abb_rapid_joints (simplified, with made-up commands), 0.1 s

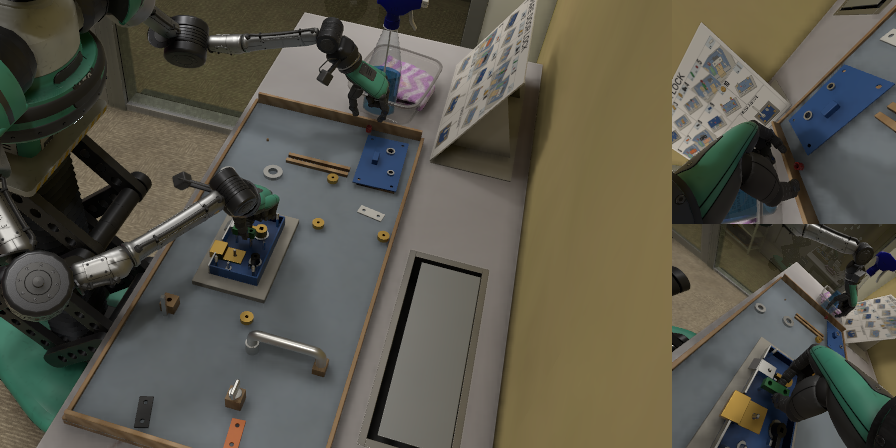R joints 54 34 -64 103 76 -65 -35, 422 3 820, 0 -1 -100, 1 100 -1, 3, tips 15 33 124, 16 56 125, 7 45 63, -10 43 56, -22 42 51. L joints 21 34 5 91 28 -70 -7, 554 444 816, 0 16 -99, -100 0 0, 27, tips 15 -18 124, 15 -76 126, 6 -43 74, -10 -40 66, -21 -39 59. Torso joints 246. Base. Camera 766 -883 1838, -13 68 -72, 96 27 8
T_ROB_R: MoveAbsJ [54.2,34.4,-63.8,102.6,75.9,-65.1,-34.6], v10, fine, tool0;
T_ROB_R: g_MoveTo 2.7;
T_ROB_R: Set_thumb [14.9,32.8,123.9];
T_ROB_R: Set_index [16.0,56.2,125.4];
T_ROB_R: Set_middle [6.9,44.9,62.8];
T_ROB_R: Set_ring [-9.9,43.2,55.7];
T_ROB_R: Set_little [-21.7,41.7,50.8];
T_ROB_L: MoveAbsJ [20.9,34.2,5.2,90.6,27.6,-69.9,-6.9], v10, fine, tool0;
T_ROB_L: g_MoveTo 27.1;
T_ROB_L: Set_thumb [15.0,-17.6,124.3];
T_ROB_L: Set_index [15.5,-76.0,125.7];
T_ROB_L: Set_middle [6.4,-43.5,73.7];
T_ROB_L: Set_ring [-10.1,-39.9,65.5];
T_ROB_L: Set_little [-21.1,-39.1,59.0];
Set_torso [245.8];
Set_base [0.0,0.0,0.0];

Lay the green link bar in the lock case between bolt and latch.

T_ROB_R: MoveAbsJ [54.2,34.5,-63.8,102.7,76.1,-65.0,-34.7], v10, fine, tool0;
T_ROB_R: g_MoveTo 0.0;
T_ROB_R: Set_thumb [15.8,44.1,121.0];
T_ROB_R: Set_index [17.8,45.2,121.4];
T_ROB_R: Set_middle [6.9,44.9,62.7];
T_ROB_R: Set_ring [-10.0,43.5,55.6];
T_ROB_R: Set_little [-21.3,41.7,50.7];
T_ROB_L: MoveAbsJ [20.8,33.7,4.8,88.9,26.8,-67.9,-7.1], v80, fine, tool0;
T_ROB_L: g_MoveTo 27.2;
T_ROB_L: Set_thumb [15.2,-17.3,124.3];
T_ROB_L: Set_index [15.5,-75.5,125.7];
T_ROB_L: Set_middle [6.4,-43.5,73.8];
T_ROB_L: Set_ring [-10.2,-39.9,65.6];
T_ROB_L: Set_little [-21.6,-39.4,58.3];
Set_base [0.0,-0.1,0.0];
